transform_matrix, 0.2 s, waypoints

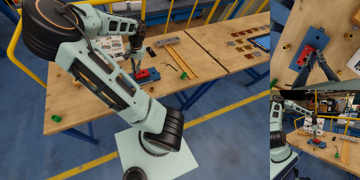R 448 -61 86, 1 0 -100, 70 71 1, 13. Base. Camera -15 112 626, 50 -18 -85, -34 -94 0
matrix: -0.715 0.699 0.007 0.448 0.699 0.715 0.001 -0.061 -0.005 0.006 -1.000 0.086; gripper: 0.013
base: 0.000 0.000 0.000

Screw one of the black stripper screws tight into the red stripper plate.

matrix: -1.000 -0.001 0.010 0.448 -0.001 1.000 -0.004 -0.061 -0.010 -0.004 -1.000 0.084; gripper: 0.022
